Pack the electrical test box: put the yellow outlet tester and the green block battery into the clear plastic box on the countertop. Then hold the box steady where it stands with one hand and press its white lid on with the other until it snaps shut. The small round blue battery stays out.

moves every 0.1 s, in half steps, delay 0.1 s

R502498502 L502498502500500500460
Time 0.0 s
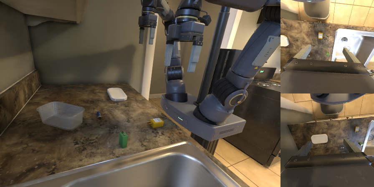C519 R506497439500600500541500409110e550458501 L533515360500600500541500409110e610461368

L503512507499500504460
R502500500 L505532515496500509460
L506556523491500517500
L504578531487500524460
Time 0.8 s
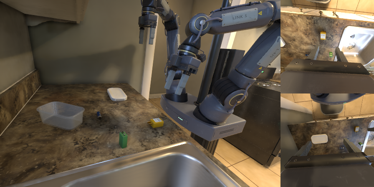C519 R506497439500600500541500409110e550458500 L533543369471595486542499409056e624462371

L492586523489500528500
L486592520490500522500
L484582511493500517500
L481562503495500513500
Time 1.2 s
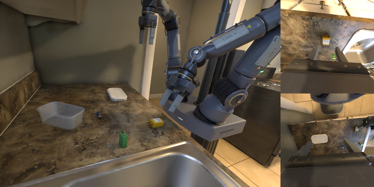C519 R506497439500600500541500409110e550458501 L530562373455587479542499409056e615461369

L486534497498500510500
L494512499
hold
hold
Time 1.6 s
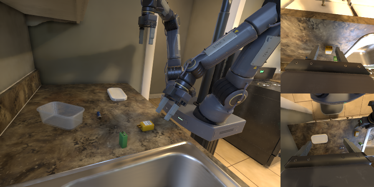C519 R506497439500600500541500409110e550458501 L528567373452585478542501409056e609461368

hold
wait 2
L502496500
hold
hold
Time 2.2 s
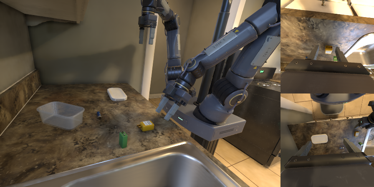C519 R506497439500600500541500409110e550458501 L528566372451585478542500409056e609461368

L498500500
L480500486
L460500472500502500500
L453500467
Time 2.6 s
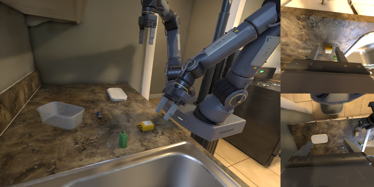C519 R506497439500600500541500409110e550458501 L525566370452585478541500409056e605461367

L457498470498502500500
L475498483
hold
hold
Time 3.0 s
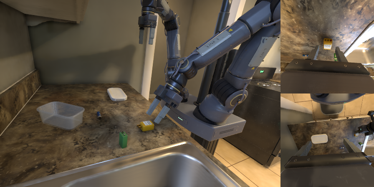C519 R506497439500600500541500409110e550458501 L517567365452585478540500408056e601462366

L502498500
L500500500
L494510497
L491520496
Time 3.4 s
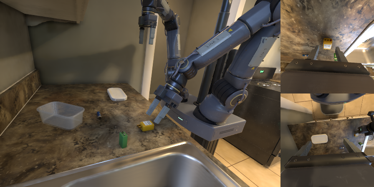C519 R506497439500600500541500409110e550458501 L517567365452585478540500408056e599462365

L487524495
L487524495
L487526493
L489522496
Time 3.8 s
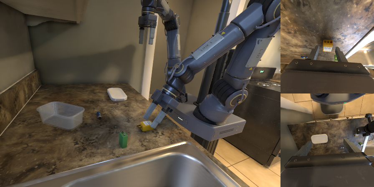C519 R506497439500600500541500409110e550458501 L514573364452585478540500408056e591464364

hold
L500502500
hold
L502500500502500500473
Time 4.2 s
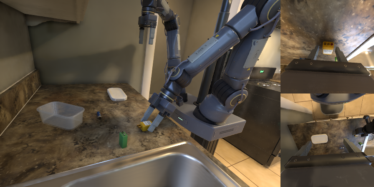C519 R506497439500600500541500409110e550458501 L513575363452585478540500408056e589465364

L502498500
hold
hold
hold
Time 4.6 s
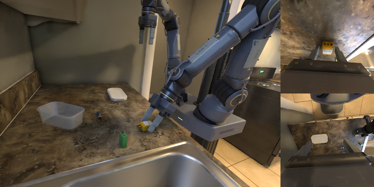C519 R506497439500600500541500409110e550458501 L513575363451585479540500408039e590465364

hold
hold
hold
L496472501500504500500
L486448501498510500500
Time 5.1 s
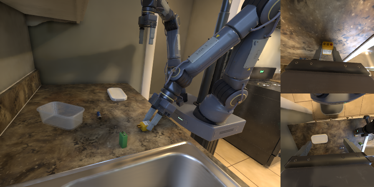C519 R506497439500600500541500409110e550458501 L512573363451585480539500408033e592464364

L457438502498514500500
L427438500500518500500
L408454501500524500500
L400468502500530502500
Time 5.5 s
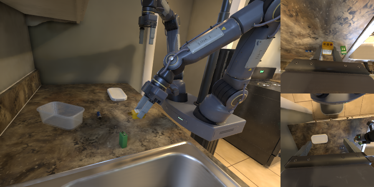C519 R506497439500600500541500409110e550458501 L498561363449585486526500403033e591466361

L396478501500530502500
L394482500500530502500
L392488500500528500500
L394494500500526500500
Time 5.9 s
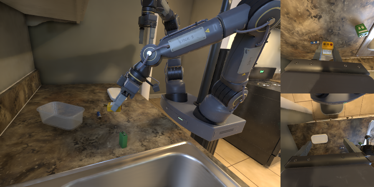C519 R506497439500600500541500409110e550458501 L474557363448585498504500400033e575475353

L394496500500524502500
L392496500500522502500e416574482
L390496500498522502500e412582494
L394496499497520504500
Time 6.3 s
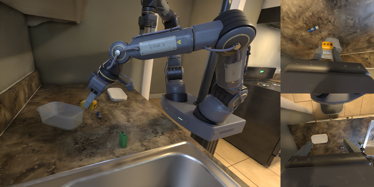C519 R506497439500600500541500409110e550458501 L450557363449585508486500401033e557491350

L405496498499518504500
L414496500500516502500
L437496500500512502500
L459496500500508502500
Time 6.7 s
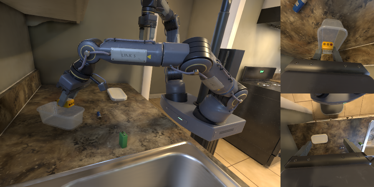C519 R506497439500600500541500409110e550458501 L431557364449585514474501403033e540508357

L480496498
hold
hold
hold
L502498500
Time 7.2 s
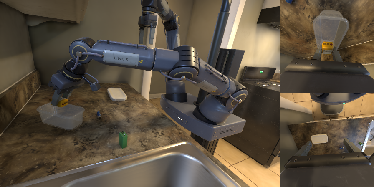C519 R506497439500600500541500409110e550458501 L429557363449585515472500404033e537511360

L502504500
L500520500
L500536498
L502548498
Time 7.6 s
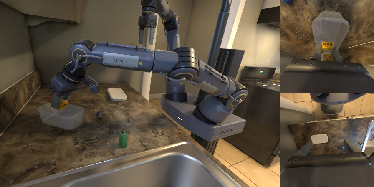C519 R506497439500600500541500409110e550458501 L428561363449585515472500404033e537513359

L502550498
L502542500
L504530501
L504524501
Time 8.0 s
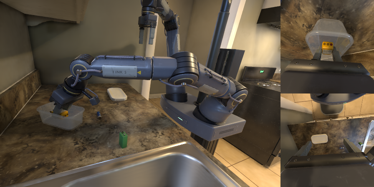C519 R506497439500600500541500409110e550458501 L428571363449585515473500404033e537516357

L502518500498500500510
L502510502498500500507
hold
hold
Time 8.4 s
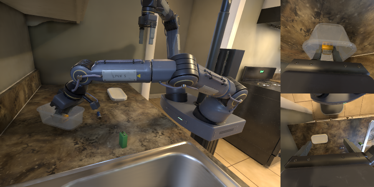C519 R506497439500600500541500409110e550458501 L428574363449585514473499404036e536516357

hold
hold
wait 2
L515478497
L528456493
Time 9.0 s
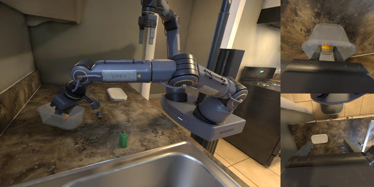C519 R506497439500600500541500409110e550458501 L428574363449585514473500404040e537515356

L541432487
L550426485
L557428476500494498500e553446469
L563444467501488496508e555452470
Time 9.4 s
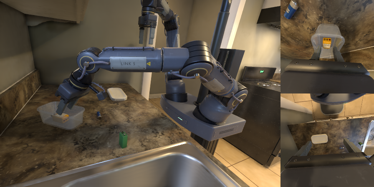C519 R506497439500600500541500409110e550458501 L438559360449585514473499404040e548502350

L563468459503480494500e553454479
L566484451501472492500e552456485
L570496450502468490500
L576500455502468490500
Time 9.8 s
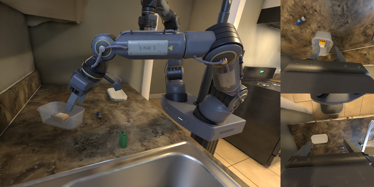C519 R506497439500600500541500409110e550458501 L451553350451587506490501400048e559492346

L578502464502468490500
L576502474502468490500
L579506480502468490500
L582506487502466490500
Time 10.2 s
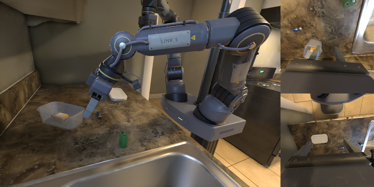C519 R506497439500600500541500409110e550458501 L468554342457590496516503401048e571482347

L583506491502468490500
L585506494502468490500
L580508495502468490500
L572512497502470490500
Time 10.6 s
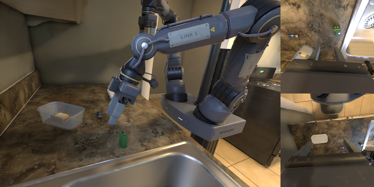C519 R506497439500600500541500409110e550458501 L486556340466593487540502408048e581474351

L550522495502472490500
L528528493501478492500
L511520496501488496500
hold
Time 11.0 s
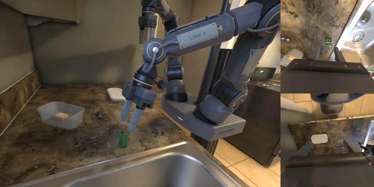C519 R506497439500600500541500409110e550458501 L495561338474595483556500417048e582473353

hold
hold
L496518497498502500500
L491536492498504500500
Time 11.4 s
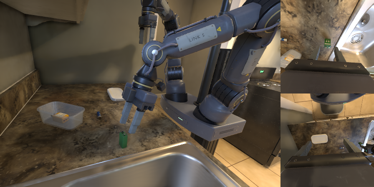C519 R506497439500600500541500409110e550458501 L495562338474595483557500418048e581473353

L487542492500504500500
L489536494
L496522497
hold
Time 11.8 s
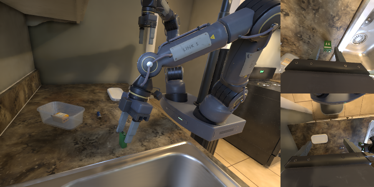C519 R506497438500600500541500409110e550458501 L493571337474595483555500417048e576477351

hold
L502496502500500500473
L500498502
hold
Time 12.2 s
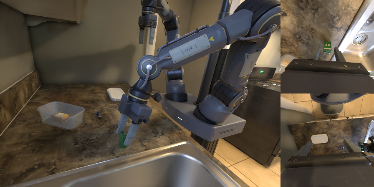C519 R506497439500600500541500409110e550458501 L493571337474595483555500417048e576477351

hold
L502498500
hold
hold
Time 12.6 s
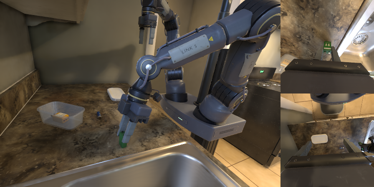C519 R506497439500600500541500409110e550458501 L493571337474595483555500417026e576477351

hold
L497474504500506500500e509500494
L491450506500512500500
L466440516500516500500
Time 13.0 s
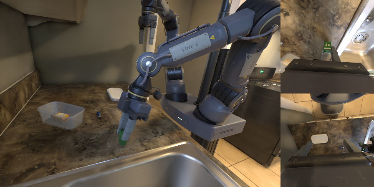C519 R506497439500600500541500409110e550458501 L492566337474595484551500414026e578476350

L440440529500520500500
L424452537500524500500
L422468536500528500500
L415478539500532502500
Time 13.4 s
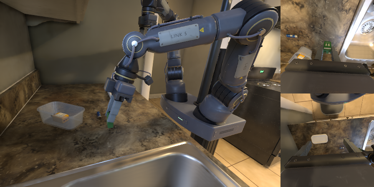C519 R506497439500600500541500409110e550458501 L476556344472595489535500406026e569480351

L409482542500532502500
L407488542498530502500
L409492542500528502500
L411494540500526502500
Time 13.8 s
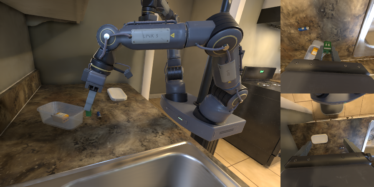C519 R506497439500600500541500409110e550458501 L456553353470595496512500401026e552491355

L416494537500524502500
L438496529500516502500
L462498517500510502500
L484496507
